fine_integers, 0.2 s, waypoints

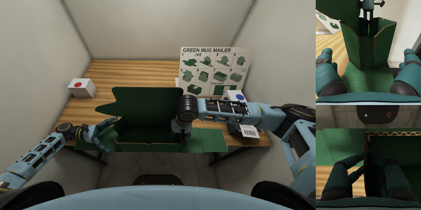R 336 -97 853, 0 0 -100, 1 100 0, 0, tips 18 -11 129, 19 1 128, -19 1 128, -19 -11 129. L 336 216 837, 0 -99 -14, -100 0 -1, 112, tips 18 82 122, 19 -83 121, -19 -83 121, -19 83 121. Base. Head 0 54. Camera 122 1 1386, 58 0 -81, 0 -100 0
33563,-9711,85292,168,31391,-72,0,1849,-1103,12871,1857,95,12789,-1857,93,12836,-1857,-1099,12930,33577,21569,83685,13070,-13177,11412,11170,1849,8246,12173,1857,-8272,12129,-1857,-8260,12135,-1857,8255,12125,0,0,0,-6,9477

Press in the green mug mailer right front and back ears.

33699,-9750,84591,154,31447,-29,0,1835,1591,11174,1857,-3355,9542,-1857,-3463,9478,-1857,2895,9753,33736,21259,83729,13002,-13207,11350,11170,1849,7318,12648,1857,-7223,12728,-1857,-7209,12736,-1857,7130,12763,3,4,-2,18,9466
